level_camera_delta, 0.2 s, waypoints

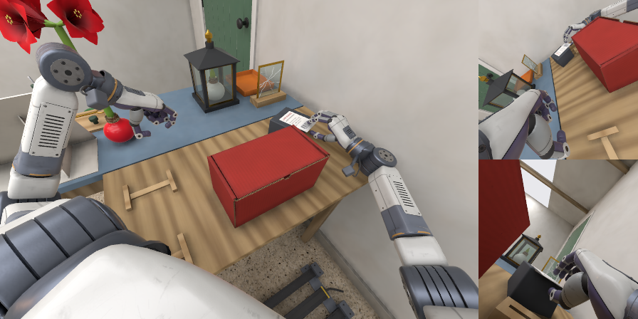R 260 406 529, -53 46 71, -27 -89 37, 26, tips 15 26 124, 21 67 125, 4 68 125, -13 67 122, -28 70 109. L -222 327 402, 0 100 1, -78 1 -62, 25, tips 16 -19 107, 17 -75 107, 6 -43 74, -10 -40 66, -21 -39 59. Base. Head 32 47. Camera 1286, 0 74 68, 100 0 0

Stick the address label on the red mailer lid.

R493502509499501498499t500500500i500499500l500501500 L501500500t500500500m500500500r500500500l501501500 B500500500 E499500
